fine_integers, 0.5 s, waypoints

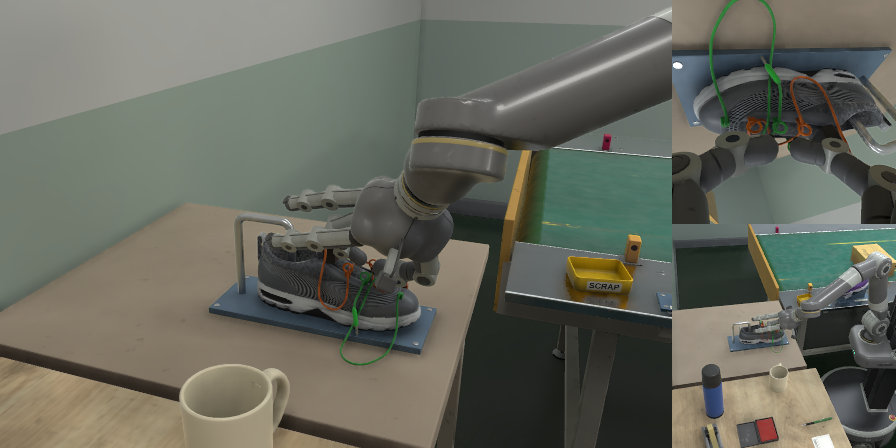R 627 123 102, 54 -37 -75, 83 38 41, 9, tips 0 -17 158, 30 122 159, 0 15 160, -30 124 157. Camera 279 761 452, 49 -79 -37, -85 -53 1
62686,12285,10216,14380,19529,281,895,0,-1719,15816,3034,12233,15915,0,1506,16021,-3035,12412,15726

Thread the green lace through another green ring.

61995,14453,8036,13163,17477,-3162,872,0,-1756,15785,3034,12504,15649,0,1490,16021,-3034,12443,15699
